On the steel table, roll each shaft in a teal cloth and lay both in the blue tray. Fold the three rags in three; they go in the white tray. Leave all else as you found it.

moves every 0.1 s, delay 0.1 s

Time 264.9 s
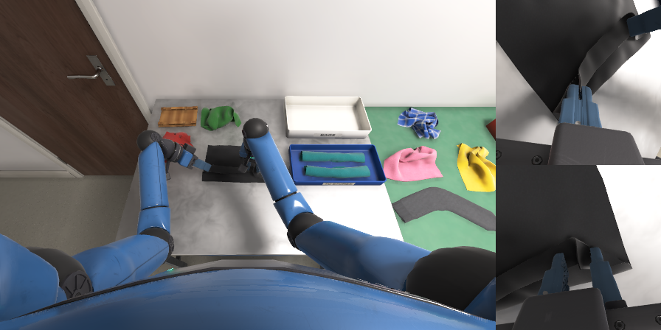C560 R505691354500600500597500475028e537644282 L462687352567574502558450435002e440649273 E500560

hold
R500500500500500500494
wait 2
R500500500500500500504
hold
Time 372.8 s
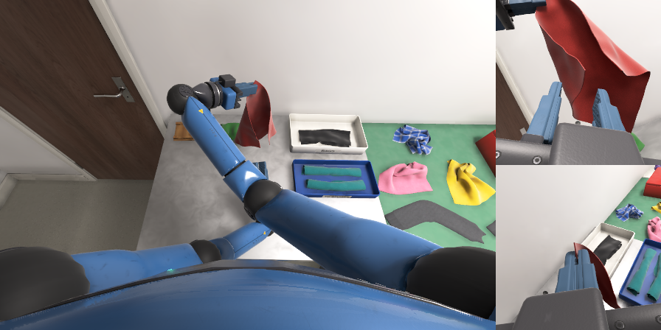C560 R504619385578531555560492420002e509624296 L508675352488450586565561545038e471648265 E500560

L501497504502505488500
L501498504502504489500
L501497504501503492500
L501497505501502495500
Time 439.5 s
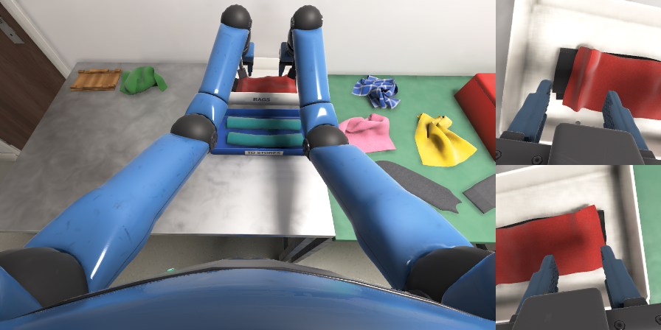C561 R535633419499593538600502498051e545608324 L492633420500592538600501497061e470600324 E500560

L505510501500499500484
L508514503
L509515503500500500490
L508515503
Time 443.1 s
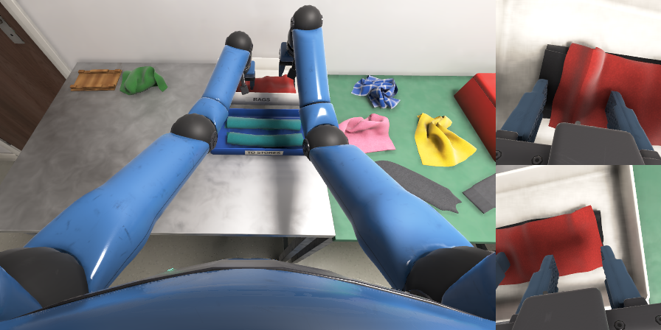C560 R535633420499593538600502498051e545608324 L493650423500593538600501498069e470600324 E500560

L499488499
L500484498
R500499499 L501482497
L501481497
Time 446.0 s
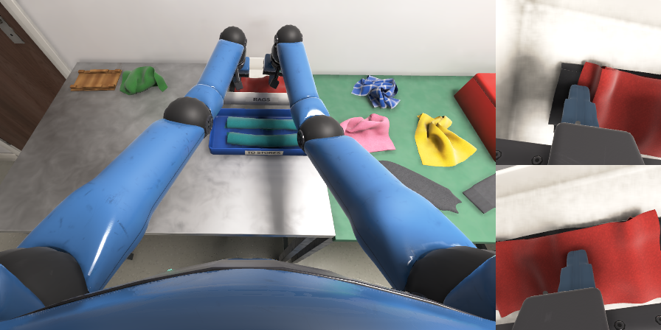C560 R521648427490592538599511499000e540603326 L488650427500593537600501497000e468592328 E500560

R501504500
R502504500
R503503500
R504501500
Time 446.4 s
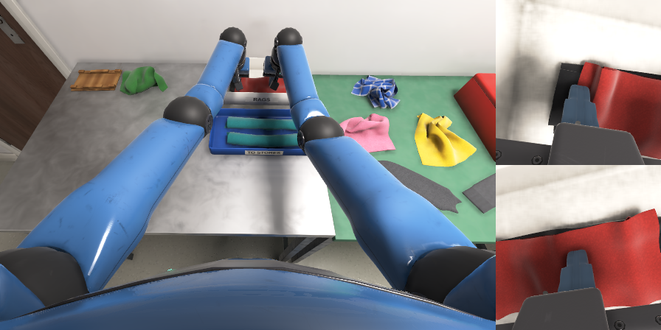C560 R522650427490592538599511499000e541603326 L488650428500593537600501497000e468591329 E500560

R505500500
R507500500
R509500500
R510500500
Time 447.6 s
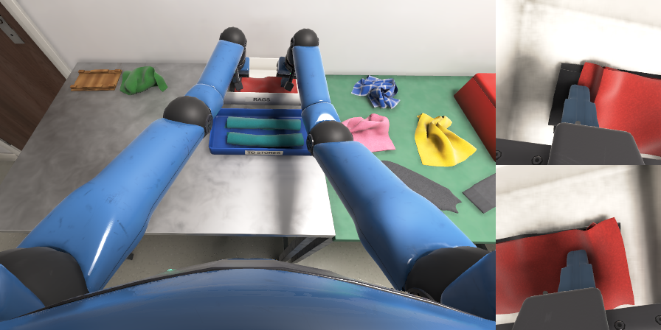C560 R534650426490592538599512499000e547606325 L488650428500593537600501497000e468591329 E500560

R511501500
R511500500
R511500500
R511501500
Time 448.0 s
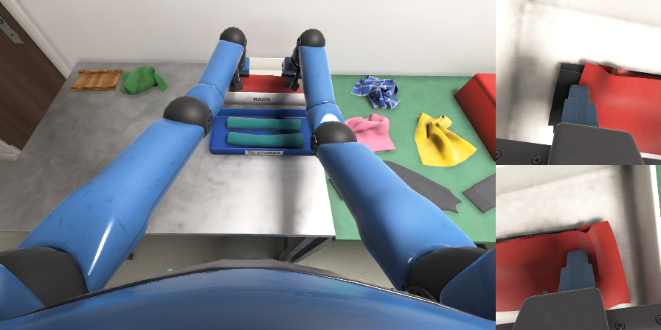C560 R538650426489592538599512499000e549607325 L488650428500593537600501497000e468591329 E500560

R511501500
R509501500
R507501500
R506497500 L499503499
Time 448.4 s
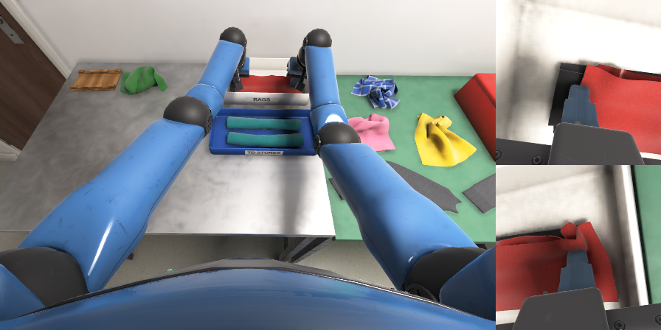C560 R542650426489592538599512499000e551607325 L488650428500593537600501497000e468591329 E500560

R506492499
R505489499 L500503498
R503490499
R501493500
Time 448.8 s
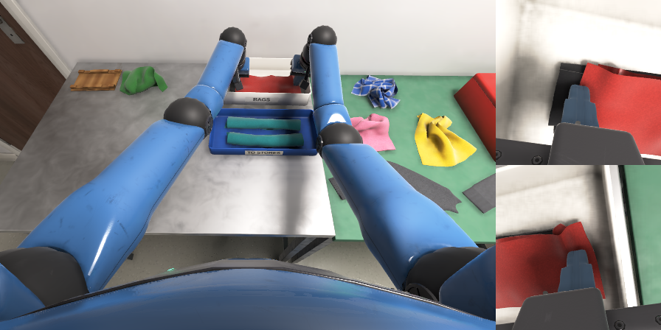C560 R545647425490592538599511499000e553608325 L488650427500593538600501497000e468592328 E500560

hold
hold
hold
L499502498
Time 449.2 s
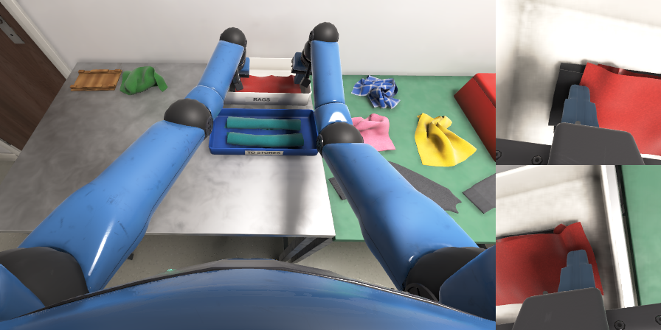C560 R545645425490592538599511499000e553607325 L488650427500593538600501497000e468593328 E500560

R500496500e501495501 L499499498e500499499
R500488500e501487501 L500491499e500489499
R500479500e501480501 L500481499e501482500
R500475499e501478501 L500474499e501480499
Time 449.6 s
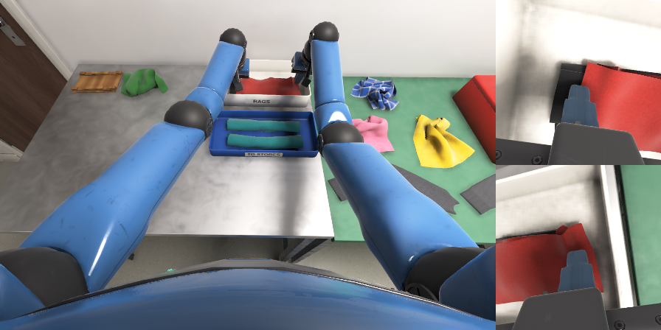C561 R545645425490592537599511499000e553608325 L488651427500593537600501497000e468594327 E500560

R500474499e501478501 L500474499e500480500
R500478499e501479501 L500478500e500481500
R500482500e500480500 L500481500e500481500
R500485500e500481499 L500485500e500480500
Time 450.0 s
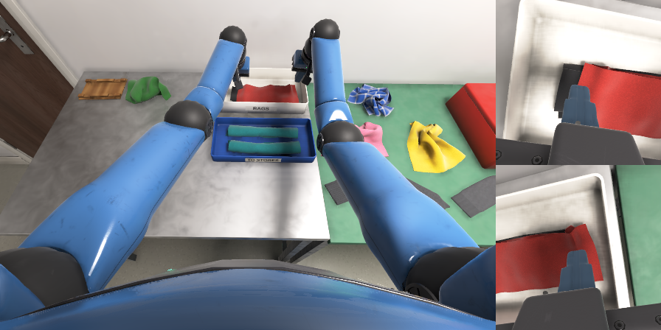C560 R545643425490592538599511499000e553608325 L488649427500593537600501497000e468595328 E500560

R500491500e500486499 L500491500e501484500
hold
hold
hold
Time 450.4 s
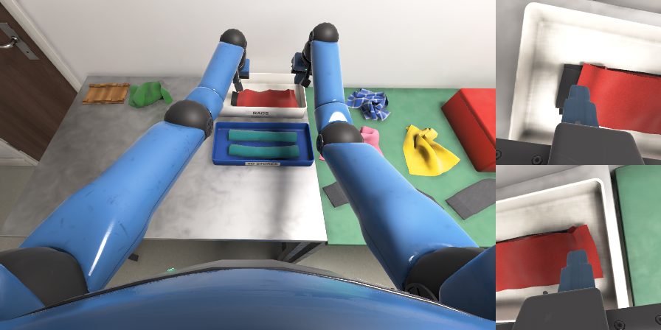C560 R545646425490592538599511499000e553607325 L488651427500593537600501497000e468593328 E500560

hold
R500498499 L499498499500499500500
R498495496501500500500 L494492494501495498500
R496493493502500499514 L490486488501492496514
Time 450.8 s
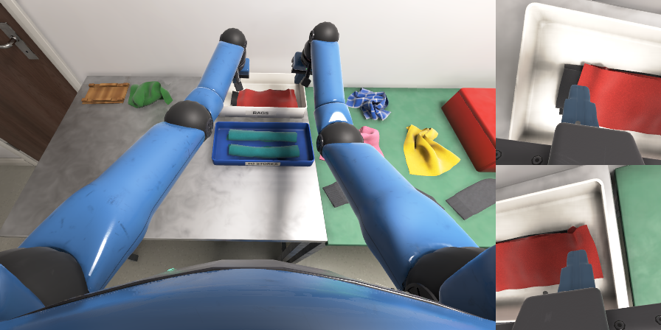C561 R545645425490592538599511499000e553607325 L488650426500593537600501499000e468594327 E500560

R494491491503500498507 L485482484501489494507
R493489489503500498500 L481478481502486492500
R493490491503500499500 L480481481502485492500
R494493494503500499508 L482488485502485492500
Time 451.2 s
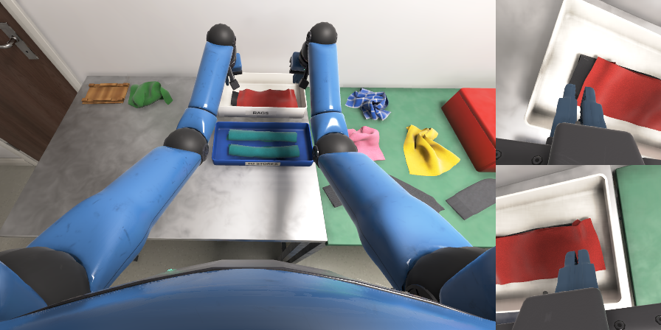C560 R543641421492590542600509500009e551613321 L481642419502592540598491517004e464609321 E500560

R496496495502500499500 L484494489502486492505
R497497497502500500500 L485497491501487492500
R498498498 L485497493501488492500
R497498498501500500503 L485497494502488492500
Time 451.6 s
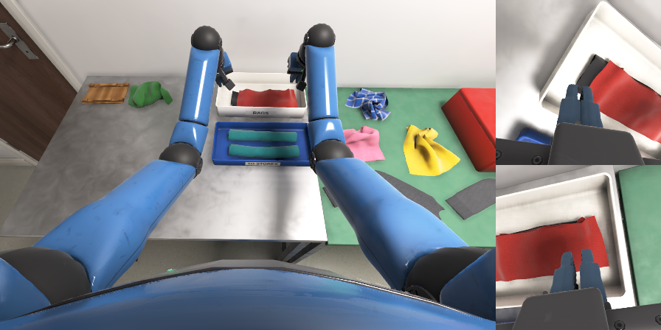C560 R541639419492589545600509500010e550616319 L474639414504590543591478536007e459617317 E500560

R497497498502500500500 L486498493502488492500
R498498498 L486498493502488492506
R498498498501500500500 L487499494502489492500
R498499499501500500500 L488499495502489492500
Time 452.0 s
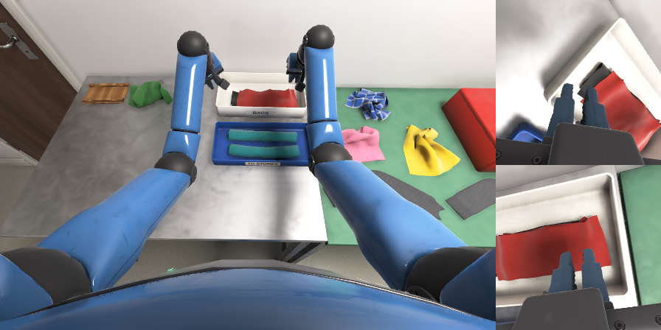C560 R540638419492588547600509500013e549618318 L467638411507588547579466551014e455622313 E500560

R498499499501500500500 L487499496502489492500
R498498499501500500505 L487498496502489492500
R498498498 L488498496502489492500
R498499499501500500500 L488498496502489491500
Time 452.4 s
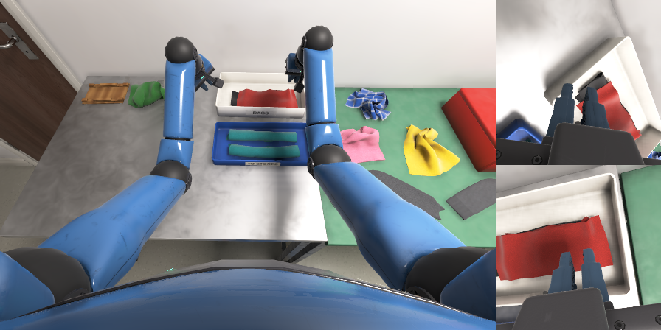C560 R539638418492587548600509500013e549619317 L462638410509585552564455562014e451626310 E500560

R499499499 L487499497502490491500
R499499499 L487499497501490491504
R499499499501500500500 L488499497501490491500
R499499499 L487499498501490491508
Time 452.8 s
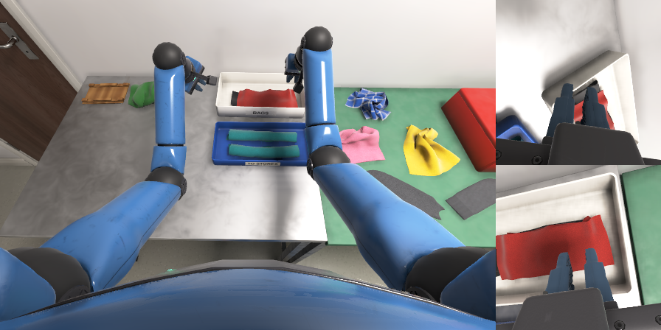C560 R538638418492587549600509500018e549619316 L456637408513582555546446570014e448629307 E500560

R499498499 L487499498501490490500
R499498499501500500504 L487500498501490490500
R499499499 L487500498500490490500
R499499499 L486500498500491489500
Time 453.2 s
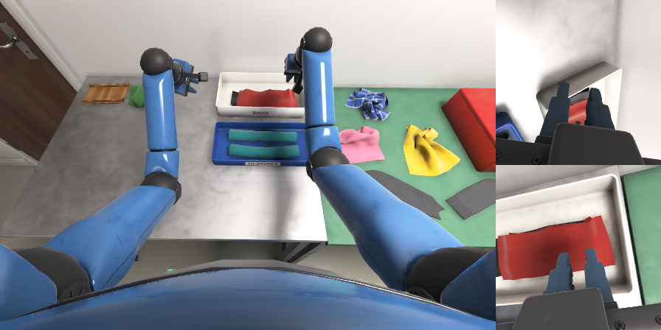C560 R538637417492586550600509500018e548620316 L450637407516579559526439575022e444631304 E500560

R499499499 L486501498500491489500
L486502498500491490500
R500499499501500500500 L487502498500491489500
R500499498501500500506 L487501498499491489500
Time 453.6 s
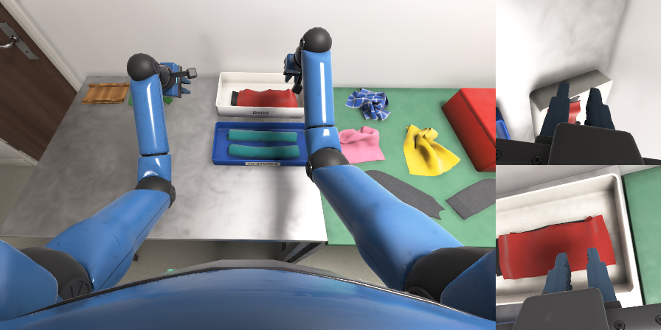C560 R538637417492586550600509500022e548620316 L444638406520576561505437577022e440633302 E500560

L487502498499491489500
R499498499 L486503498499492489500
R499498500501500500500 L487503498499492489500
R499499500 L487503498499492488500
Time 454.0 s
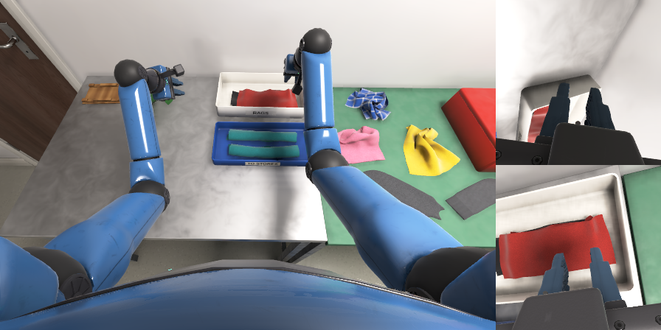C560 R537636417492586551600509501028e548621315 L438639406525573563483439577022e436634300 E500560

L486503499499492488500
R500499499 L486503499499492489500
L487504499498492489500
R500499499 L488504499498492488500
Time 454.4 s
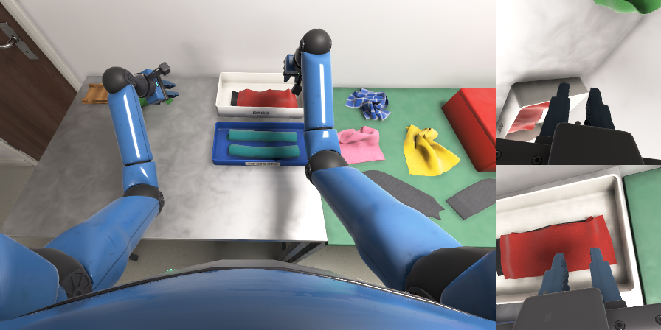C560 R537636417492585552600509501028e548621315 L432641405530570565463445575022e433635298 E500560

R499499499501500500500 L487504499498492488500
L487504499498492488500
L487504499498493488500
L487504499498493488500
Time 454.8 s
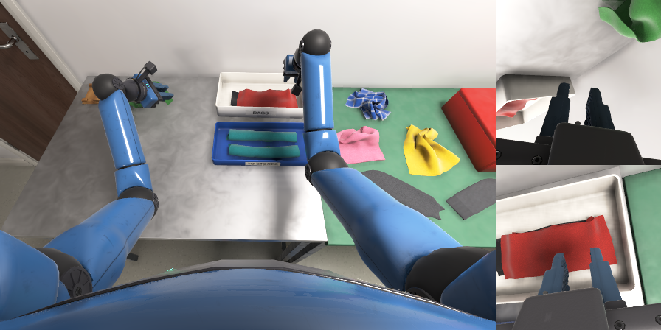C560 R537636416492585552600509501028e548622314 L426643405535566567445457571022e430636296 E500560

L487504499498492489500
L487504500497492489500
R500499499 L487505500497493488500
L486505501497492487500
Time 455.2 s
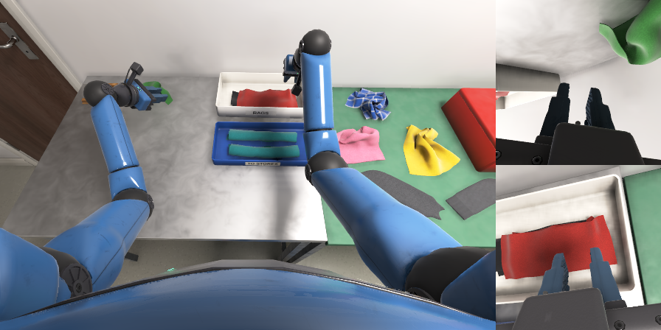C560 R537636416492585552600509501028e548622314 L421645405538562569431469566022e426636295 E500560

L485506501497491486500
L485507502496491485500
L485508502496491484500
L484508503496491485500
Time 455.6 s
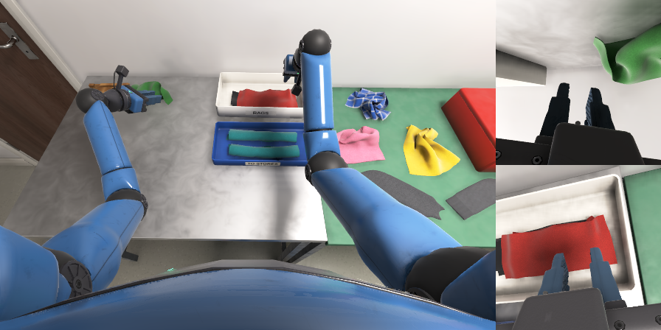C560 R537636416492585553600509501028e548622314 L414648406542556571417492556022e423636294 E500560

L485509503496492486500
L487509504497493487500
L489509504497494489500
L492509504498495491500
